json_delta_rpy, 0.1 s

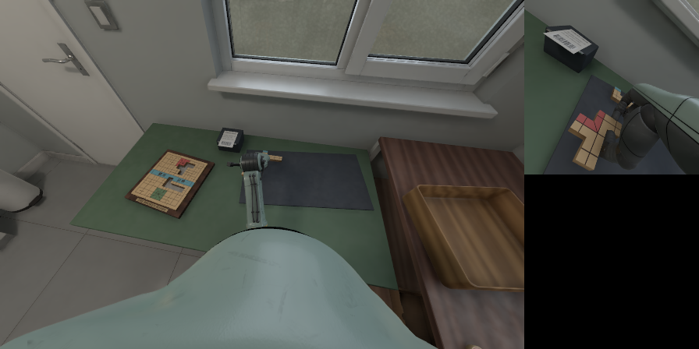R 617 100 57, 1 1 -100, 99 -16 1, 11, tips 23 35 129, 24 76 131, 8 54 76, -13 52 67. Base. Camera 102 9 780, 57 7 -82, 13 -99 0

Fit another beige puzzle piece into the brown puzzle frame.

{"arm": {"position": {"x": 1.0, "y": 26.8, "z": -0.2}, "rotation": {"roll": 0.0, "pitch": 0.1, "yaw": -0.3}, "grip": 0.00}}
